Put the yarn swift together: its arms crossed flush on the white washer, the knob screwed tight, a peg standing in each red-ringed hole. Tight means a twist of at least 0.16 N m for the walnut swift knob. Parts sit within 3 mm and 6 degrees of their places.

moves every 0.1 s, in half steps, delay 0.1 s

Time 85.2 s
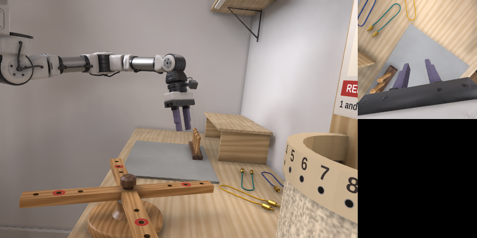C510 R509546478525595481439500421038e420495539

R524504562498442495500
R523504564498442495500
R525508567498444493500
R526510569500446494500
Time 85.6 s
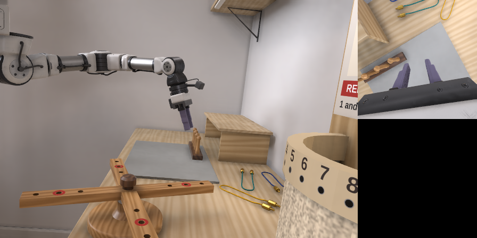C510 R514547492535593492478500402038e416494542

R531518573500458496500
R533526572501474496500
R528532551501488498500
R520530527
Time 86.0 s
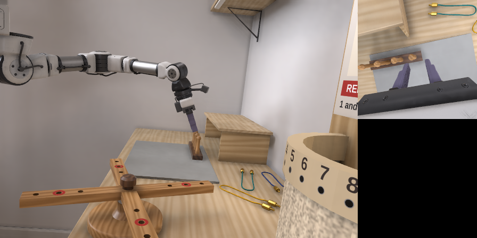C510 R521552507538592502505500400038e416494543

R511518510
hold
hold
hold
R504518501
